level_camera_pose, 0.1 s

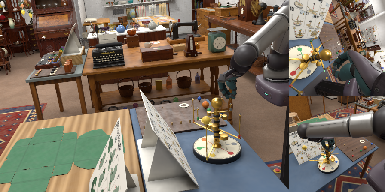R 315 477 1145, 29 94 18, -53 0 85, 9, tips 15 34 124, 24 58 125, 7 58 125, -10 41 59, -21 40 54. Base. Camera 736, -3 36 93, 100 9 0
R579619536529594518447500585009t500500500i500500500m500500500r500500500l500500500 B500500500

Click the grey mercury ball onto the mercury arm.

R579620536532593519447501585000t500504499i500498499m500498500r499501499
